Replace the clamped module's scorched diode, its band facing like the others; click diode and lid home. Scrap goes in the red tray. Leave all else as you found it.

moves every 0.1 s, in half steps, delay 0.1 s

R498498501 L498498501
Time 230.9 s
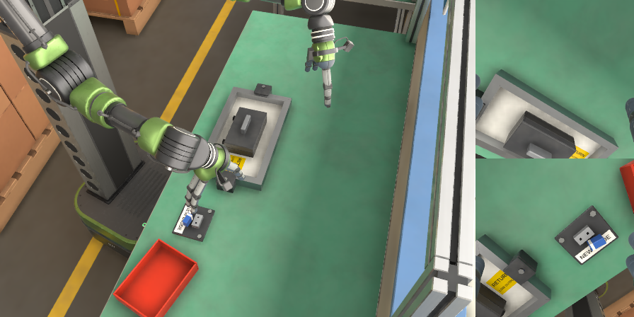C553 R479736398501600500418500443126t500425646i512574647m488574647e394677440 L549729483501600499522499403126t500575645i512426647m488426647e466668537

B499501506
B498503519
L497498504 B496505531
B496505533
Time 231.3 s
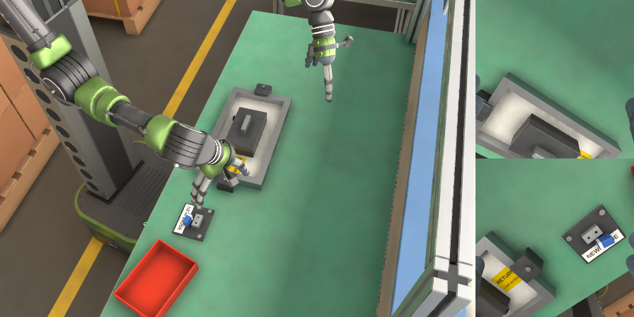C553 R483736403501600500420501440126t500425646i512574647m488574647e396677441 L551729490501600500526500403126t500575645i512426647m488426647e466667541

B497503521
hold
hold
hold
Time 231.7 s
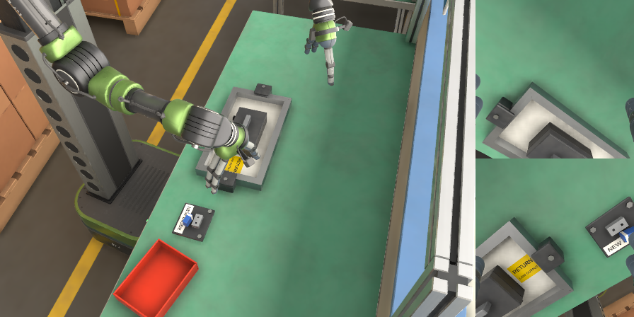C553 R490735413500600499424500436126t500425646i512574647m488574647e401677445 L552729504501600499531499405126t500575645i512426647m488426647e464668549

hold
hold
hold
R497496508499498498500t500501500i500499500m500499500 L496498506499502498500t500499500i500501500m500501500
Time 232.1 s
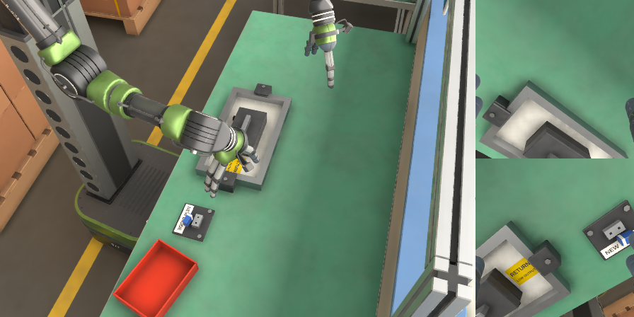C553 R489736411501600500423501436126t500425646i512574647m488574647e401677445 L552729501501600500531500405126t500575645i512426647m488426647e464667549

R489500511494490492500t500509500i500491500m500491500 L485502495498514494500t500491500i500509500m500509500
R480506515489480483500t500512500i500488500m500488500 L473506483498528490500t500488500i500512500m500512500
R472510520486472476500t500511500i500489500m500489500 L462512477496538486500t500489500i500511500m500511500
R467512525484468472500t500510499i500490499m500490499 L460512476496544484500t500489500i500511500m500511500
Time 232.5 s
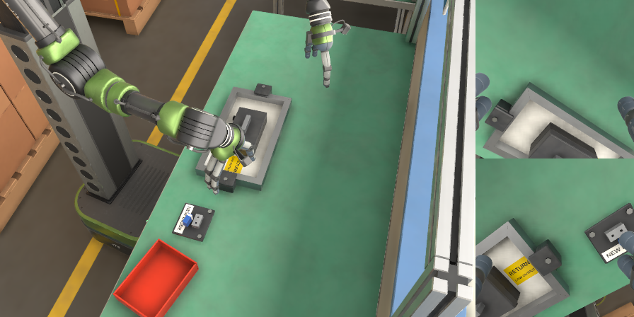C553 R488736413506600497428502431112t500435646i512564647m488564647e398679446 L550730501504600499522498403113t500566646i512436647m488436647e462669549

R467512529483468470500t500511500i500489500m500489500 L458512478495546483500t500489500i500511500m500511500
R467510529483466468500t500511500i500489500m500489500 L461512479495546483500t500489500i500511500m500511500
R467510531481466469500t500512500i500488500m500488500 L462512481495546483500t500489500i500511500m500511500
R467510529481466469500t500511500i500489500m500489500 L464512480495546483500t500489500i500511500m500511500
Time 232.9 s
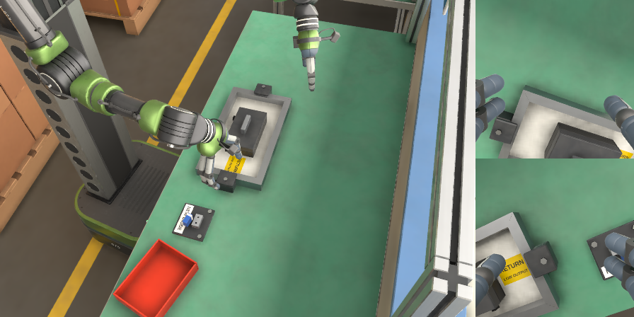C553 R483738417524597490443506418088t500447646i512552647m488552647e387685453 L544732497513599494496494400088t500553646i512448647m488448647e457673550

R467512529481468471500t500511500i500489500m500489500 L458514478497544482500t500489500i500511500m500511500
R466514527483466470500t500512500i500488500m500488500 L454514473499544481500t500489500i500511500m500511500
R466514527483466470500t500512500i500488500m500488500 L449516471500544480500t500489500i500512500m500512500
R468512526483466470500t500512500i500488500m500488500 L449516471500544480500t500488500i500512500m500512500
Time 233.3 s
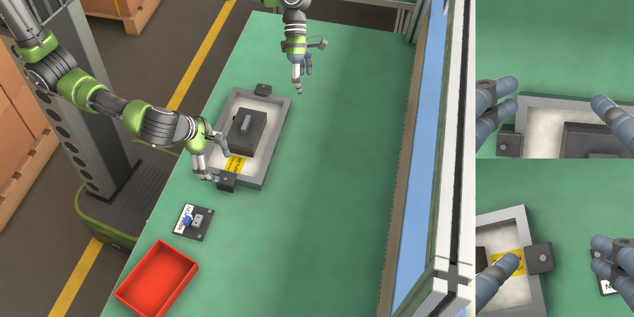C553 R478740421542590487461505408061t500460646i512538647m488538647e376688459 L537734493521597488471495405062t500540646i512461647m488461647e452676550

R469512526484468472500t500512500i500488500m500488500 L449518476500544480500t500488500i500512500m500512500
R473510524485472474500t500512500i500488500m500488500 L452516479500544480500t500487500i500513500m500513500
R481508517489480483500t500506500i500495500m500495500 L453516481500544480500t500496499i500503499m500503499
R489502509494490490500t500508498i500494499m500494499 L456514482500544478500t500488497i500509498m500509498
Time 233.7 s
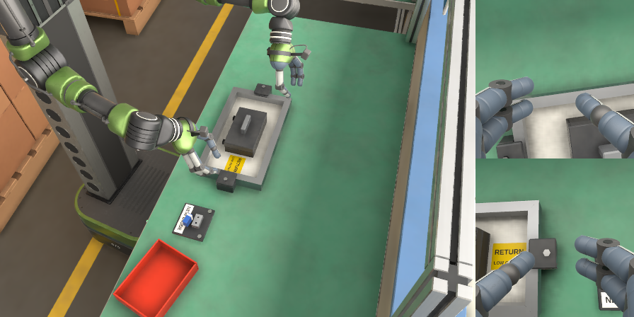C553 R474742425558581488478501403033t500475646i512525647m488525647e368690464 L530737488528594482447500415034t500526646i512475647m488475647e446680551

R495500504t500504500i500496500m500496500 L456514482502544478500t500497499i500502499m500502499
Rt500506499i500495499m500495499 L456512482503544477500t500489497i500509498m500509498
Rt500513496i500489497m500489497 L454512484503544477500t500501501i500501501m500501501
Rt500502499i500498499m500498499 L454512484503542475500t500496499i500503500m500503500
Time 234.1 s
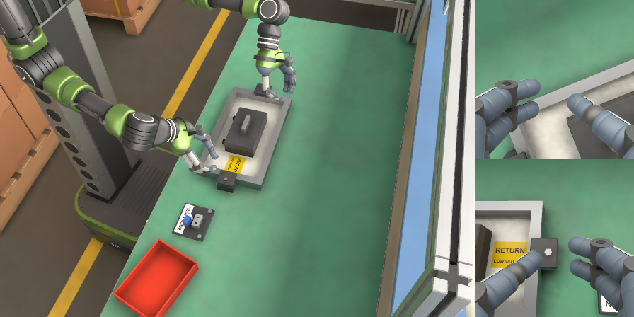C553 R474742426561579488480500402022t500481645i512520646m488520646e366690465 L523739485535590475428509431021t500518644i512480645m488480645e440682552

Rt500508497i500493498m500493498 L453512485505542474500t500489497i500508498m500508498
Rt500494503i500503502m500503502 L453512485505542474500t500503502i500499501m500499501
L450514484505542474500t500506502
L448516485505542476500t500509503
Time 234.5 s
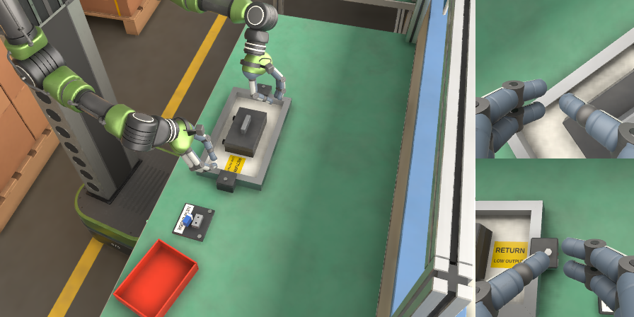C553 R474742426561579488480500402013t500485644i512516646m488516646e366690465 L516742482541586468416522450014t500515644i512483645m488483645e434685553

L449516487505542481500
Rt500499500 L452516489505544487500i500499500m500499500
L459514491507544495500
L464514491509546501500
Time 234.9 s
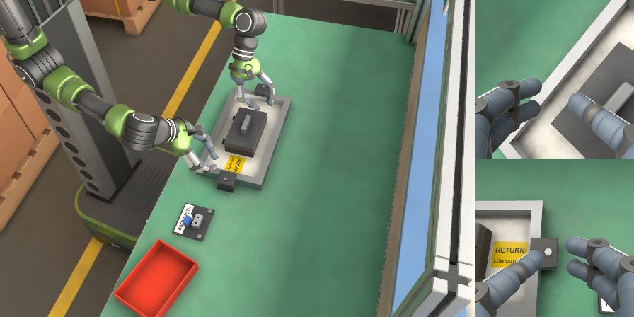C553 R474742426561579488480500402020t500481646i512518647m488518647e366690465 L508744479541582461409532472024t500521646i512480647m488480647e429686555

L468514491511546506500
L468514491512548508500
L468514491512548508500
L466514492511548506500
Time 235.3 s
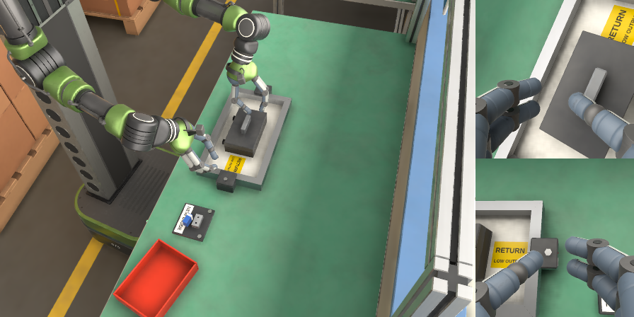C553 R474742426561579488480500402020t500481646i512518647m488518647e366690465 L502747478528586457405531499025t500521646i512480647m488480647e432685552

L466512492511546506500
L468512491511540506500
L476508495509528505500
hold
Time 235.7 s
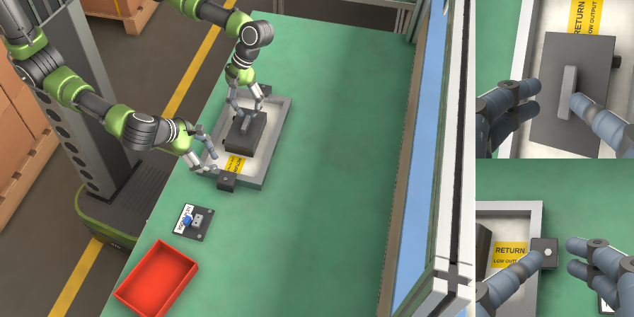C553 R474742426561579488480500402020t500481646i512518647m488518647e366690465 L497750476514589457407527524025t500521646i512479647m488479647e436683548

hold
hold
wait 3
R496498502
L498498501
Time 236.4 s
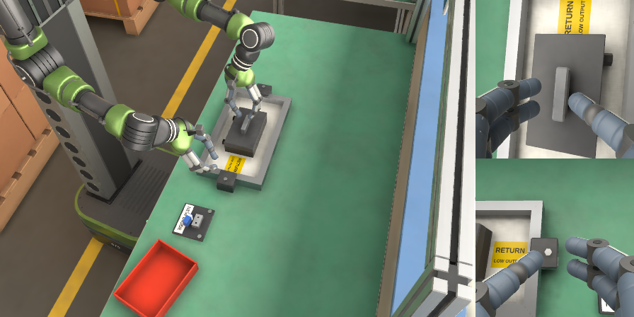C553 R473742426561579488480500402020t500481646i512518647m488518647e366690465 L496750476511590457408525529025t500521646i512479647m488479647e437682546

hold
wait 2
L499514498508500510500
L500528496517498519500
L501536493519498525500
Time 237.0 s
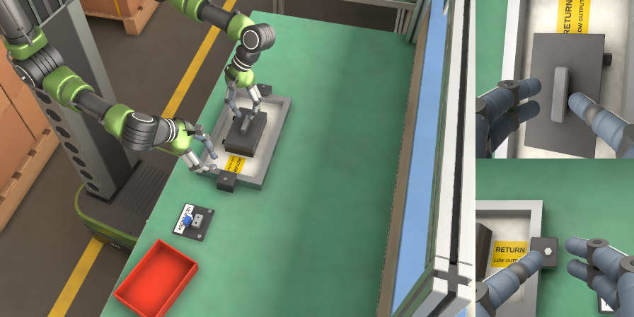C553 R473742426561579488480500402020t500481646i512518647m488518647e366690465 L496751476509591459407522529025t500521646i512479647m488479647e438681546

L502536495517498521500
L501534497
L498530501
L495520504
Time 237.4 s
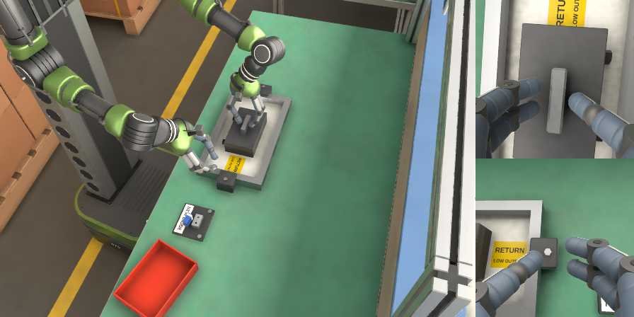C553 R474743426561579488480500402020t500481646i512518647m488518647e366690465 L496758475500595468405510529025t500521646i512479647m488479647e447675538

hold
L497502503500500500500
hold
hold
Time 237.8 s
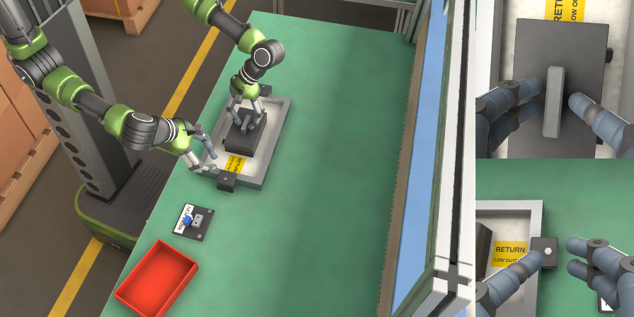C553 R473742426561579488480500402020t500481646i512518647m488518647e366690465 L496759475499595468405509529025t500521646i512479647m488479647e449674537

hold
Lt500495500i500505500m500505500
hold
Lt500494500i500505500m500505500
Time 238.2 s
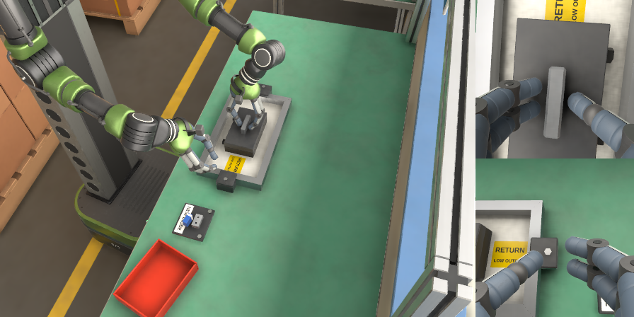C553 R473742426561579488480500402020t500481646i512518647m488518647e366690465 L496760475499595468405509529021t500520646i512481647m488481647e449673537

Lt500494500i500505500m500505500
Lt500495500i500505500m500505500
Lt500497500i500505500m500505500
Lt500498499i500502499m500501499
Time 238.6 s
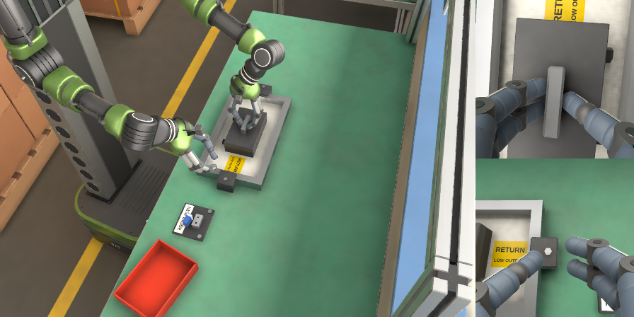C553 R473742426561579488480500402020t500481646i512518647m488518647e366690465 L496759475499595468405509529011t500515646i512486647m488487647e449673537

Lt500489495i500508497m500507497
R498498501 Lt500480490i500514493m500514493
Lt500475486i500519491m500519491
Lt500477488m500518492
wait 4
L501494502
hold
hold
L501486502
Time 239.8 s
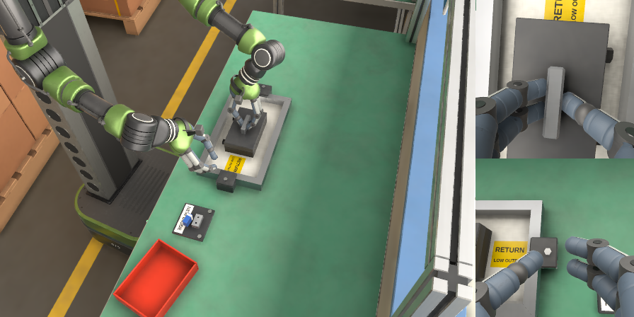C553 R473742426561579488480500402020t500481646i512518647m488518647e366690465 L496760475499595468405509529008t500512645i512487646m488487646e449673537

L499478503
L499472503
L497468503
L500462511495498493500
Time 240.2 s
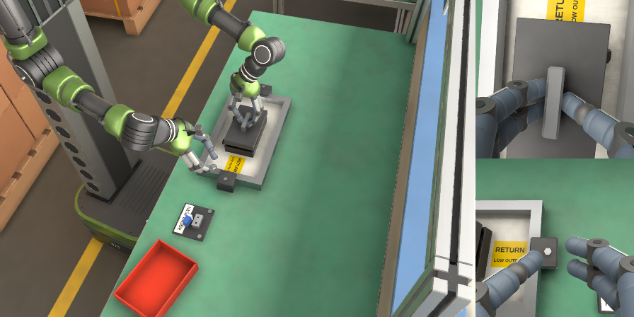C553 R473742426561579488480500402020t500481646i512518647m488518647e366690465 L496757475499595468405509529008t500512645i512487646m488487646e448674538

L503456523489496485500
L504454542486492476500
L507456558483486470500
L510464582487476473500
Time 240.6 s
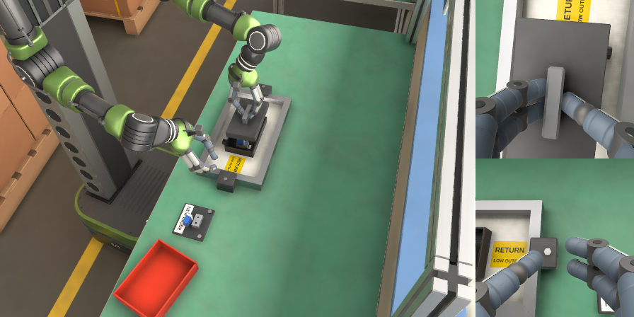C553 R473742426561579488480500402020t500481646i512518647m488518647e366690465 L497750479509592463405519526008t500512645i512487646m488487646e441680544

L514472600490468476500
L517478614493462479500
R502500504 L519482620496458480500
R510502520500502506500 L518486622496458480500
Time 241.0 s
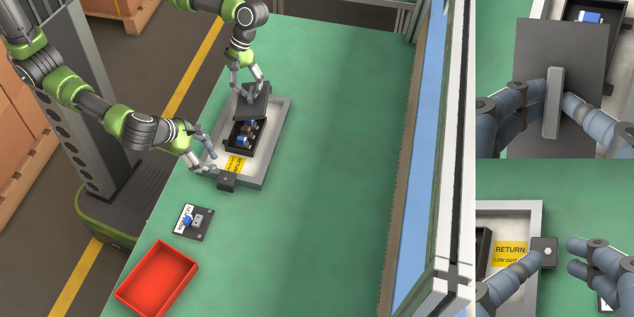C553 R473742426561579488480500402020t500481646i512518647m488518647e366690465 L500745495528588461406533508008t500512645i512487646m488487646e428687557

R519506540503502512500 L519486624496456480500
R532510567506506519500 L517486625497458482500
R543514588506508526500 L519486624497458482500
R554516603508508529500 L519486620497458482500
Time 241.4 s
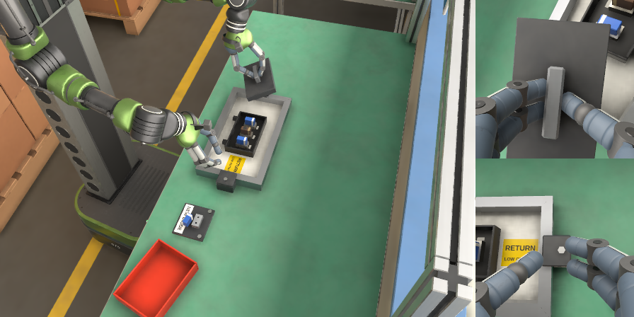C553 R477744433555583488478500402020t500481646i512518647m488518647e367690465 L504743515545583468411543485008t500512645i512487646m488487646e415690566

R557518611509508531500 L518488612497460482500
R558518614509510533500 L514490592498468486500
R556520613509510533500 L509492568497476488500
R548520606507508532500 L504494542
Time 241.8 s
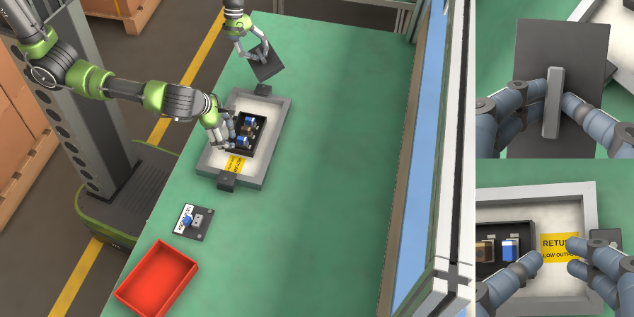C553 R486747451538592490473500404020t500481646i512518647m488518647e376689464 L507741532558578477420550466008t500512645i512487646m488487646e405690570

R541520593505504528500
R533522586504502526500 L499496507501496497500
R529524579504502526500 L498498501
R522522569504502524500
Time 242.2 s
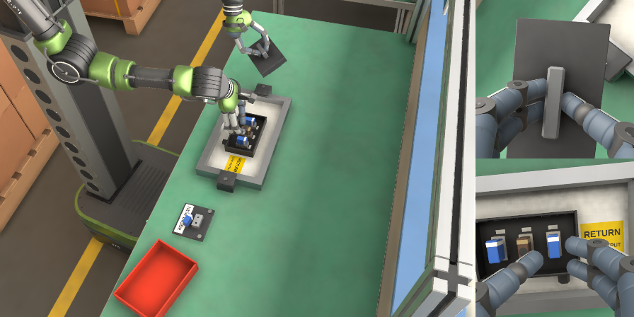C553 R493751466522597492471498404020t500481646i512518647m488518647e389686465 L508741536561576480423552462008t500512645i512487646m488487646e402690570

R517516556503500518500 L497498499500500500500
R508510536503500512500
R503504518
hold
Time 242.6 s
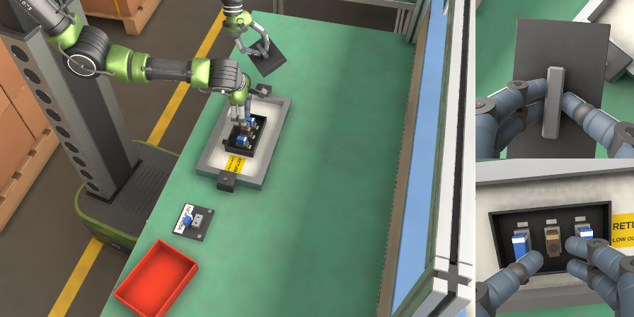C553 R495754475511599493470497405020t500481646i512518647m488518647e399682467 L508741536561577480423552462008t500512645i512487646m488487646e402690571

hold
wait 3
R499498498 L497500499
hold
hold
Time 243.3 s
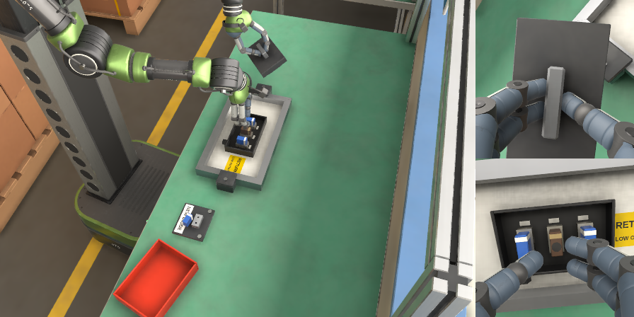C553 R496755475511599493470497405020t500481646i512518647m488518647e399681467 L508741536561576480423552462008t500512645i512487646m488487646e402690571

Lt500479489i500519491m500518492
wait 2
R499514498502500510500
R498528496506500519500
R500536496507500521500
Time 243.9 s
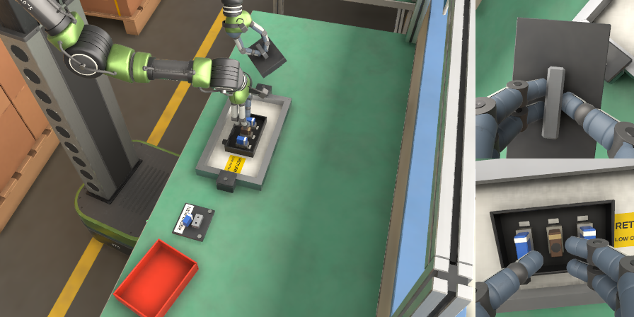C553 R496755475510599494470497405020t500481646i512518647m488518647e400681467 L508741536561576480423552462008t500512645i512487646m488487646e402690571

R498534496506500515500
R497530499504500509500
R497526499
R496524500
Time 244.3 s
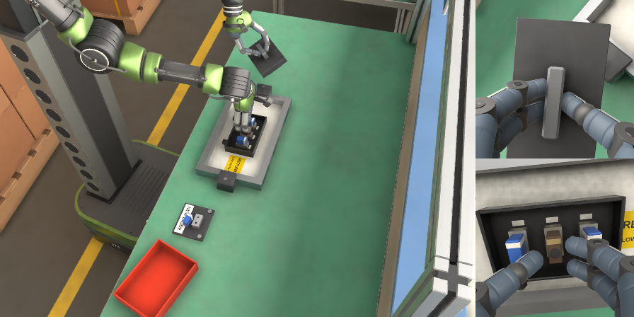C553 R496761475500600497471497404020t500481646i512518647m488518647e409676466 L508741536561577480423551462008t500512645i512487646m488487646e402690571

R496522500
R496516500
R497508499
hold
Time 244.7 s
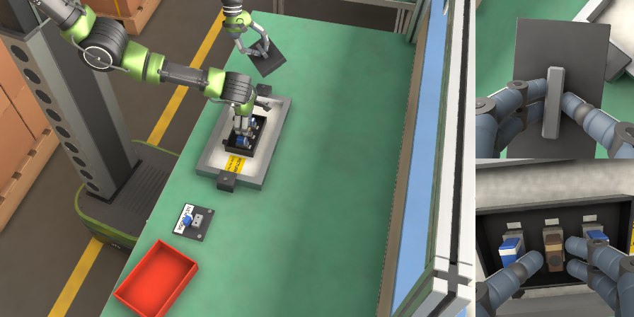C553 R495765475499600497471497404020t500481646i512518647m488518647e411675466 L508741536561576480423552462008t500512645i512487646m488487646e402690571

hold
hold
Rt500505500i500495500m500495500
hold
Rt500505500i500495500m500495500
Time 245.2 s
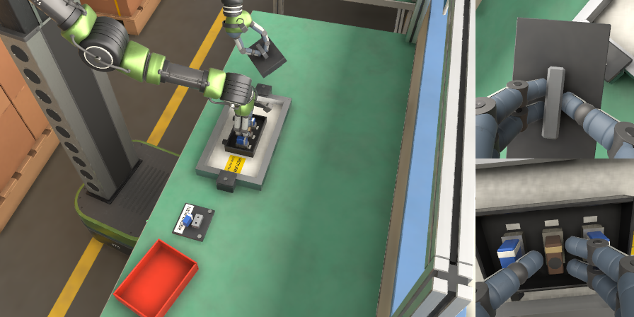C553 R496765475499600497471497404019t500481646i512518647m488518647e412675466 L508741536561576480423552462008t500512645i512487646m488487646e402690571

Rt500505500i500494500m500494500
Rt500502499i500499499m500499499
Rt500510496i500492497m500492497
Rt500518490i500486493m500486493
Rt500524487i500481491m500481491
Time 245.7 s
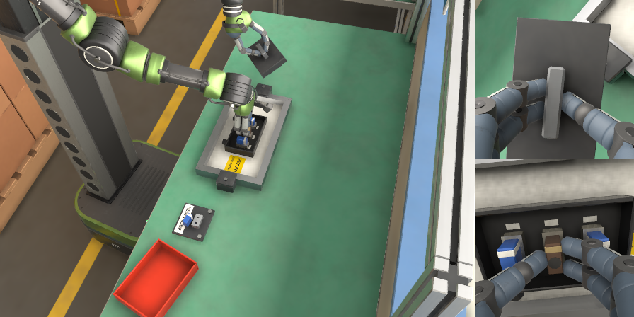C553 R495765475499600497471497404010t500486645i512513647m488513647e411675466 L508741536561577480423552462008t500512645i512487646m488487646e402690571

hold
Rt500522489
Rt500521489
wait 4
R498494501
hold
hold
hold
R498486501
R498478501
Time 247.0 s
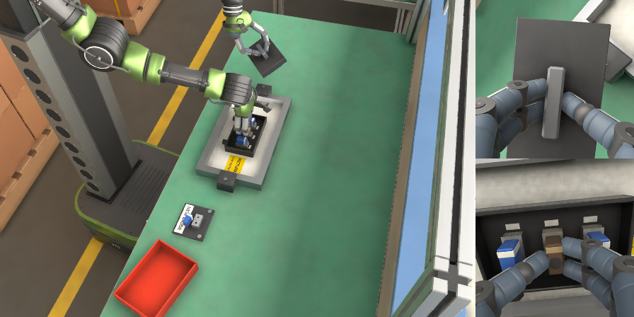C553 R495766475499600497471497404008t500487644i512513646m488513646e411675466 L508741536561577480423552462008t500512645i512487646m488487646e402690571

R498468501
R497458499501500497500 Lt500479490i500520490
R491452489499500492500
R481454475498500484500
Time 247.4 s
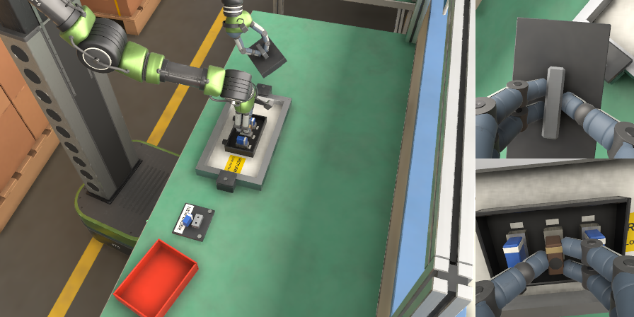C553 R496761475500600497471497404008t500488644i512513646m488513646e409676466 L508741536561576480423552462008t500512645i512487646m488487646e402690571

R473452455496500474500
R462452435494500466500
R451462414493500468500
R443474398493500473500 L497498499
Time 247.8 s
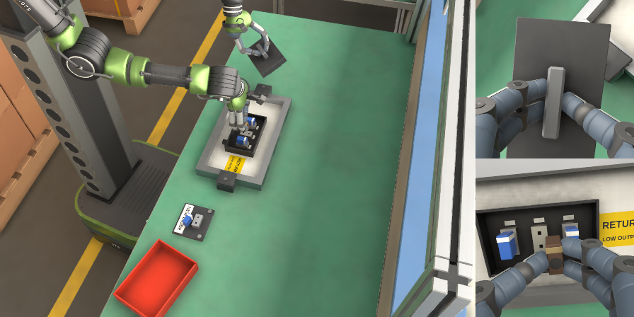C553 R493754469512599495470499404008t500488644i512513646m488513646e396683465 L508741536561577480423551462008t500512645i512487646m488487646e402690571

R440486386493500477500
R439496380494500481500
R438500376494500481500
R438502376492500482500
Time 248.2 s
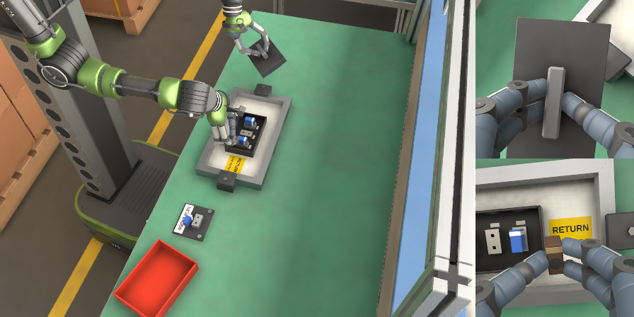C553 R484751451526596492471500404008t500488644i512513646m488513646e382687463 L508741536561576480423552462008t500512645i512487646m488487646e402690570

R436502377492500482500
R436500377493500483500
R436500377493500483500
R438500376493502483500
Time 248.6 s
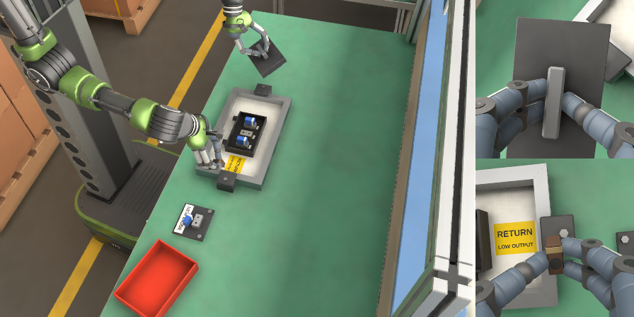C553 R475751430536593489471500404008t500488644i512513646m488513646e374689462 L508741536561576480423552462008t500512645i512487646m488487646e402690570

R438502376494502481500
R438502376494502481500
R438502376492500482500
R438502376493500483500
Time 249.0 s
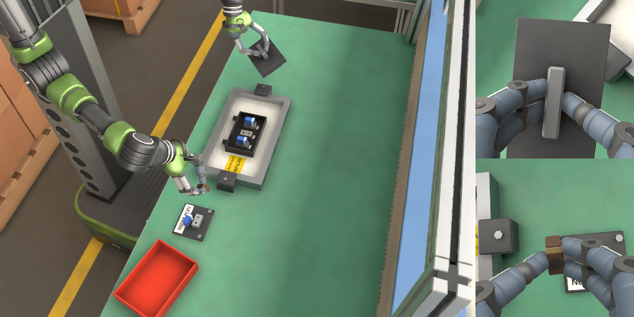C553 R465751410546588486470501405008t500488644i512513646m488513646e371689459 L508741536561576480423552462008t500512645i512487646m488487646e402690570

R438500376493500483500
R438502376493500483500
R438504376492502482500t500520490i500481491m500481491
R437506379493502483500
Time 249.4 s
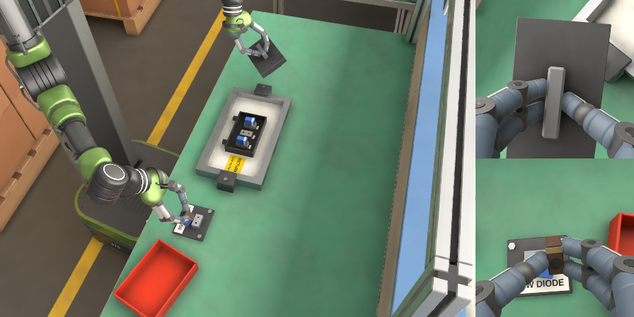C553 R455752389555582483471500404008t500488644i512513646m488513646e372688452 L508741536561576480423552462008t500512645i512487646m488487646e402690570

R442512386495502487500
R449516398497500493500
R457518418
R468514439
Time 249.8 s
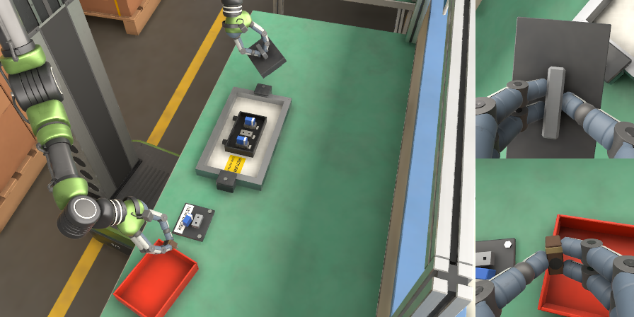C553 R446754370561577481470500405008t500487644i512513646m488513646e373684439 L508741536561576480423552462008t500512645i512487646m488487646e402690570

R480508467 Lt500480490m500519491
hold
R497500497
hold
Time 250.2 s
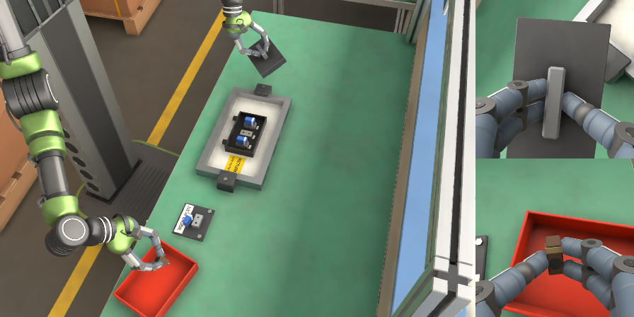C553 R442756362562577481470500404008t500487644i512513646m488513646e374681431 L508741536561576480423552462008t500513645i512487646m488488646e402690571

hold
hold
R495518504
R494536507
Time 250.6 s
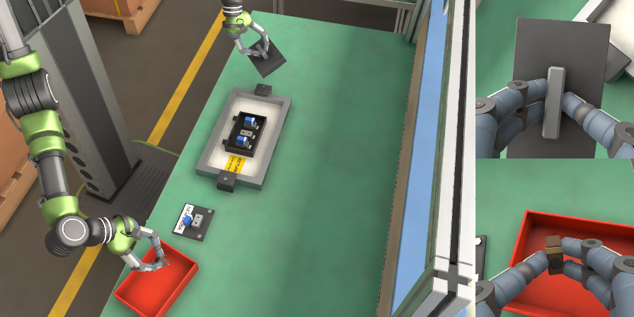C553 R442756362561577481470500405008t500487644i512513646m488513646e374681431 L508741536561576480423552462008t500513645i512487646m488488646e402690571

R491554510
R493558509
R492554508
R495540504
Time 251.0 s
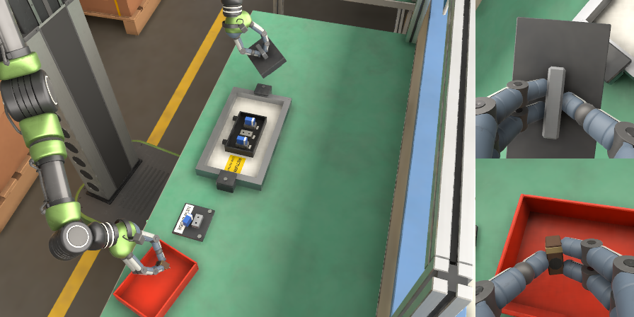C553 R441765363561577481470500405008t500487644i512513646m488513646e375679428 L508741536561576480423552462008t500513645i512487646m488488646e402690571

R497524503
hold
hold
hold
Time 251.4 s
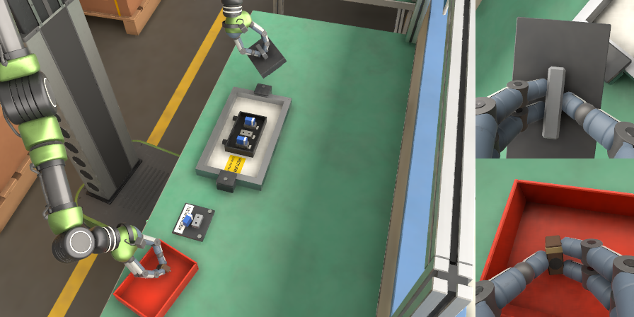C553 R441769363561577481470500405008t500487644i512513646m488513646e377676424 L508741536561576480423552462008t500513645i512487646m488488646e402690571

hold
hold
hold
R499498503
R500498504
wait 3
Rt500515494i500485494m500485494
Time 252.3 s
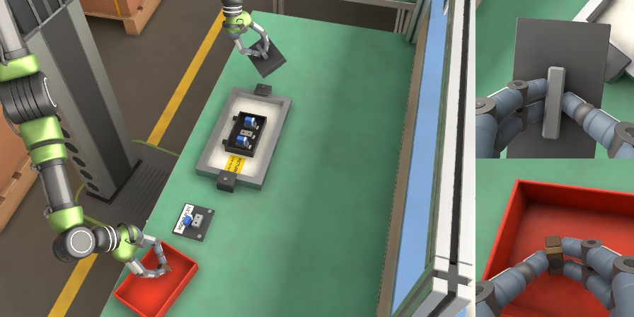C553 R441769363561577481470500405008t500487644i512513646m488513646e377677424 L508741536561576480423552462008t500513645i512487646m488488646e402690571

Rt500505498i500495498m500495498
Rt500499500i500501500m500501500
Rt500498500i500502500m500502500
Rt500497500i500503500m500503500
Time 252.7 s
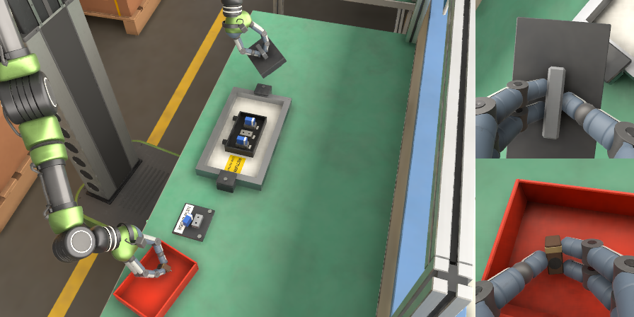C553 R441769363561577481470500405011t500485645i512514647m488514647e377677424 L508741536561576480423552462008t500513645i512487646m488488646e402690571

Rt500497500i500503500m500503500
Ri500503500m500503500
Rt500498500i500503500m500503500
Rt500498500
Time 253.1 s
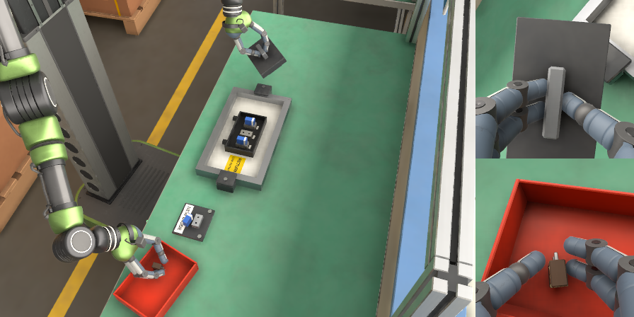C553 R441769363561577481470500405018t500482645i512517647m488517647e377677424 L508741536561576480423552462008t500513645i512487646m488488646e402690571

hold
hold
Rt500499500
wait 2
R499486503489500509500
R500472504478500520500
